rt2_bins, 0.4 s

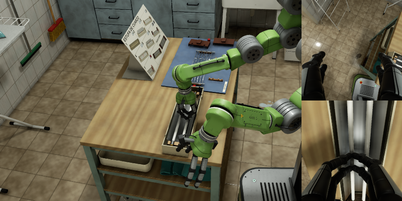R 513 -87 51, -7 1 -100, 98 -19 -7, 0, tips 18 -5 146, 18 7 147, -18 7 147, -18 -5 145. L 504 400 273, 43 8 -90, 21 -98 2, 126, tips 18 74 147, 18 -74 147, -18 -74 147, -18 74 147. Base. Camera 465 1168 1246, 13 -75 -65, -99 -9 -10

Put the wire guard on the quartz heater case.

0 124 103 175 128 128 128 248 128 121 130 128 138 131 128 137 132 128 117 131 128 128 128 128 128 128 0 128 128 128 128 128 128 128 128 128 128 128 128 128 128 128
